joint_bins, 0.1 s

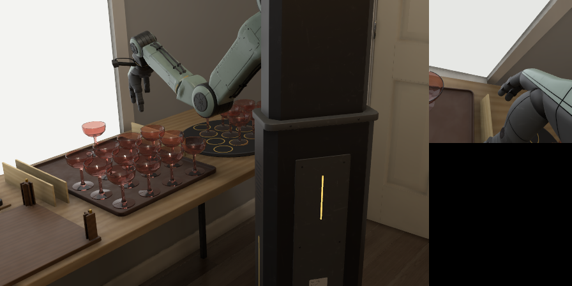R joints -32 36 82 -17 -85 25, 699 338 954, 0 -1 -100, 100 5 -1, 96, tips 19 -1 149, 31 113 150, 8 114 150, -13 48 80. Torso joints 651. Camera -1223 453 1509, 92 -19 -35, -21 -98 -3

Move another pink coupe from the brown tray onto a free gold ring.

121 133 117 124 132 136 213 128 128 128 128 128 128 128 128 128 128 128 128 128
